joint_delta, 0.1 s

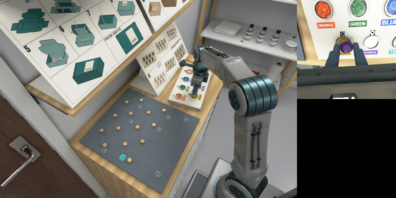R joints 14 16 -33 100 9 68 -62, 406 -303 56, -1 1 -100, 22 -98 -1, 29. Torso joints 335. Base. Camera 219 368 763, 38 -53 -76, -83 -56 -4

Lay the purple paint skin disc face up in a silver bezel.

R544549494441527516451494 B500500500
